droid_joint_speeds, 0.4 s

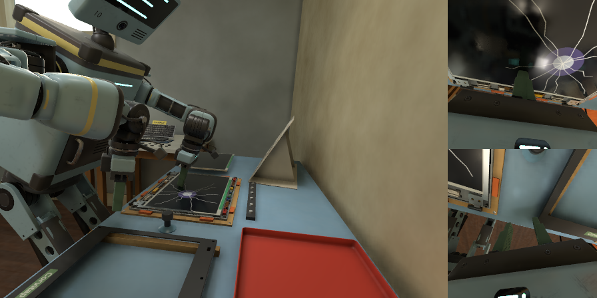R joints 112 63 -104 138 82 -83 44, 305 -258 62, -14 -4 -99, 51 -86 -4, 42. L joints 92 17 -84 101 81 -95 84, 375 18 24, -25 0 -97, 0 -100 0, 0. Torso joints 408. Base. Camera 624 -767 311, -13 97 -19, 99 14 5

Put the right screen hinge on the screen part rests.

[-0.09, -0.49, 0.05, -0.13, 0.08, 0.03, 1.00, 0.62, -0.01, 0.00, 0.00, -0.01, 0.00, 0.01, -0.01, 1.00, 0.003, 0.000, 0.000, 0.000]
